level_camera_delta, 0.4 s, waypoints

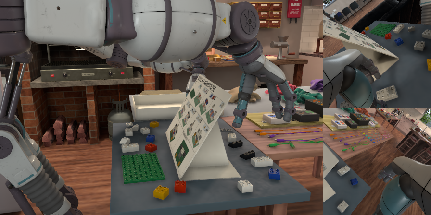R 245 211 684, 1 100 0, 91 -1 41, 119, tips 21 -14 152, 30 130 154, 6 130 155. L 135 360 1299, -4 100 2, 16 -1 99, 57, tips 22 -19 154, 34 -96 155, 9 -96 154. Base. Camera 1224, 0 26 97, 100 2 0

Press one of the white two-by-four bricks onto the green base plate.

R500499500500499501500t500500500i500500500 L496524492498517496501t500500500i500501500m500500500 B500500500
